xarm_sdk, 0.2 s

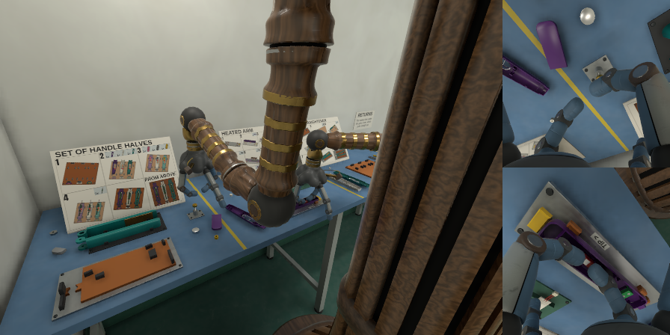R 418 -96 821, 7 1 -100, -15 99 0, 13, tips 0 -16 163, 130 0 168, 0 17 163, -130 0 168. L 508 340 908, 0 -1 -100, -34 94 0, 18, tips 0 19 163, 146 0 157, 0 -19 163, -142 0 161. Base. Camera -261 475 1339, 84 -38 -39, -41 -91 2
right.set_servo_cartesian([417.5, -95.7, 820.6, 180.0, 4.1, -171.5])
right.set_gripper_position(56)
right.move_thumb(0.0, -16.0, 163.2)
right.move_index(129.8, -0.2, 167.9)
right.move_middle(0.4, 16.6, 163.5)
right.move_ring(-129.7, -0.3, 168.5)
left.set_servo_cartesian([507.6, 339.9, 908.5, -179.7, -0.2, -160.0])
left.set_gripper_position(80)
left.move_thumb(0.0, 19.1, 163.1)
left.move_index(145.9, 0.2, 157.4)
left.move_middle(-0.1, -18.9, 162.8)
left.move_ring(-142.5, 0.0, 160.7)
base.move(0.0, 0.0, 0.0)

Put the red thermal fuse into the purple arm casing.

right.set_servo_cartesian([417.5, -95.8, 820.3, 180.0, 4.1, -171.5])
right.set_gripper_position(63)
right.move_thumb(0.0, -17.5, 163.2)
right.move_index(128.5, -0.2, 168.9)
right.move_middle(0.4, 17.6, 163.5)
right.move_ring(-128.8, -0.3, 168.6)
left.set_servo_cartesian([507.6, 339.8, 908.5, -179.7, -0.3, -160.0])
left.move_thumb(0.0, 19.1, 163.3)
left.move_index(146.0, 0.2, 157.3)
left.move_middle(0.0, -18.9, 162.9)
left.move_ring(-146.4, 0.0, 157.1)
base.move(0.0, 0.1, 0.0)
